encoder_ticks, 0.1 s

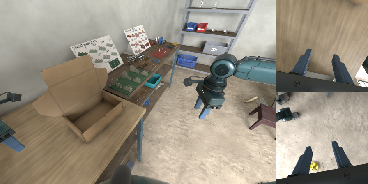R joints 106 68 -108 115 94 -84 -34, 403 -307 170, 0 1 -100, 98 -18 0, 44. L joints 113 85 -114 122 91 -88 2, 346 373 168, 0 0 -100, -58 -82 0, 47. Torso joints 419. Base. Camera 114 -10 538, 77 -9 -63, -12 -99 0
3256,2821,815,3355,3120,1091,1662,44,3339,3017,750,3440,3087,1042,2066,47,419,0,0,2048

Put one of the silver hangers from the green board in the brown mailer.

3256,2821,815,3356,3120,1091,1662,44,3339,3090,779,3373,3075,1001,1927,47,419,0,0,2048
